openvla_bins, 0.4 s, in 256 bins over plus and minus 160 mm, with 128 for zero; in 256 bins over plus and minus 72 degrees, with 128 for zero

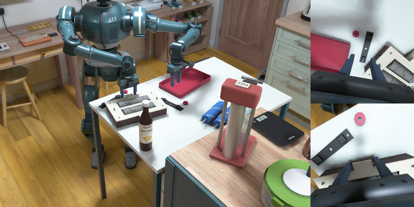R -151 -48 1894, -1 82 57, 90 -24 36, 66. L 113 -117 1841, -2 82 57, -65 42 -63, 44. Base. Camera 1099, 2 -82 -57

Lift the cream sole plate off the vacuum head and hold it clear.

128 128 128 128 128 128 63 128 128 128 128 128 128 101 128 128 128
